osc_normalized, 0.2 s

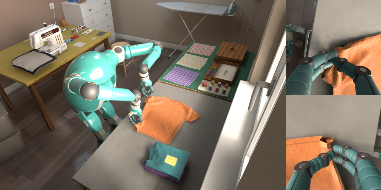R 454 -127 57, -6 -1 -100, -100 0 6, 0, tips 0 -4 142, 12 7 145, -12 6 145. L 377 184 45, 15 2 -99, 96 23 15, 0, tips 0 3 143, 12 1 142, -12 -8 146. Base. Camera 1032 -913 1066, -42 66 -62, 86 51 -5

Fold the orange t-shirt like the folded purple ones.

[0.004, 0.003, -0.001, 0.000, 0.000, 0.000, 1.00, 0.000, 0.000, 0.000, 0.000, 0.000, 0.000, 0.000, 0.000, 0.000, 0.003, 0.010, 0.023, -0.015, 0.105, -0.028, 1.00, 0.000, 0.000, 0.000, 0.000, 0.000, 0.000, 0.000, 0.000, 0.000, 0.000, 0.000, 0.000]
